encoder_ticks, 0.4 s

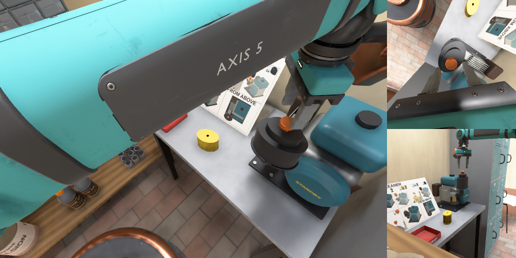R joints 21 2 86 0 92 34, 635 -215 1071, 0 0 -100, 82 57 0, 50. Camera 336 -225 1363, 44 40 -80, 59 -81 -8
2282,2069,3028,2049,3095,2439,50

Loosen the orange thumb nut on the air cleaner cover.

2282,2065,3053,2045,3071,2439,47
